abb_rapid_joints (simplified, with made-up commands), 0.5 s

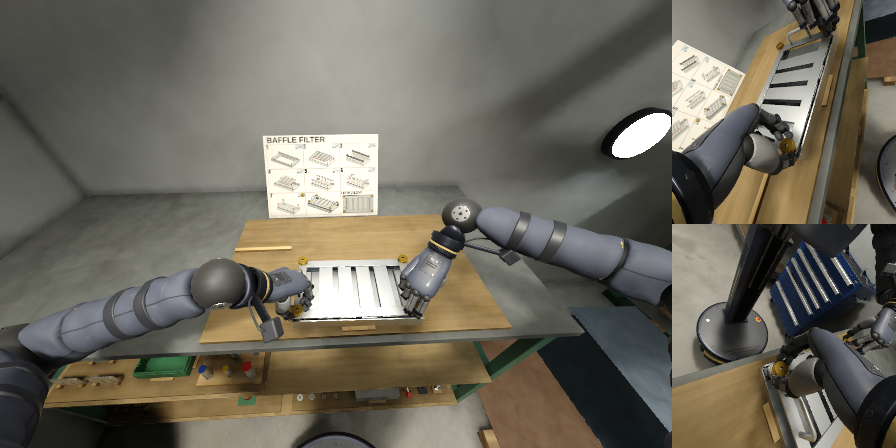R joints 81 54 -89 105 120 -83 -88, 403 -195 924, 0 -1 -100, -71 71 0, 24, tips 15 30 125, 23 68 126, 7 68 126, -10 40 66, -22 39 60. L joints 51 49 -62 137 49 -74 34, 395 87 923, 0 0 -100, -71 70 0, 23, tips 15 -28 125, 24 -63 126, 6 -70 125, -10 -40 66, -21 -39 60. Torso joints 681. Base. Camera 135 -1 1401, 76 0 -65, -1 -100 0
T_ROB_R: MoveAbsJ [80.9,54.5,-89.1,104.6,120.2,-82.9,-88.4], v10, fine, tool0;
T_ROB_R: g_MoveTo 23.6;
T_ROB_R: Set_thumb [15.1,29.6,125.0];
T_ROB_R: Set_index [23.4,68.0,125.5];
T_ROB_R: Set_middle [6.7,68.5,125.6];
T_ROB_R: Set_ring [-9.7,40.4,65.5];
T_ROB_R: Set_little [-21.7,38.7,59.7];
T_ROB_L: MoveAbsJ [51.0,49.1,-62.3,136.9,49.5,-74.2,34.5], v10, fine, tool0;
T_ROB_L: g_MoveTo 23.5;
T_ROB_L: Set_thumb [15.5,-28.1,125.0];
T_ROB_L: Set_index [24.5,-63.5,126.2];
T_ROB_L: Set_middle [5.9,-69.7,125.2];
T_ROB_L: Set_ring [-9.7,-40.3,65.8];
T_ROB_L: Set_little [-20.9,-38.8,59.7];
Set_torso [680.7];
Set_base [0.0,0.0,0.0];

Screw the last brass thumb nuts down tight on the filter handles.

T_ROB_R: MoveAbsJ [80.5,55.7,-88.8,105.7,119.9,-80.6,-85.2], v10, fine, tool0;
T_ROB_R: g_MoveTo 3.3;
T_ROB_R: Set_thumb [17.6,53.9,115.6];
T_ROB_R: Set_index [22.5,56.1,122.5];
T_ROB_R: Set_middle [5.5,57.0,121.4];
T_ROB_R: Set_ring [-9.7,40.4,60.9];
T_ROB_R: Set_little [-20.1,39.6,55.0];
T_ROB_L: MoveAbsJ [51.5,50.0,-62.2,135.8,53.1,-71.7,29.1], v10, fine, tool0;
T_ROB_L: g_MoveTo 2.7;
T_ROB_L: Set_thumb [18.1,-56.2,114.3];
T_ROB_L: Set_index [21.6,-49.4,120.7];
T_ROB_L: Set_middle [6.0,-57.4,121.0];
T_ROB_L: Set_ring [-9.7,-40.2,60.7];
T_ROB_L: Set_little [-20.0,-38.8,55.7];
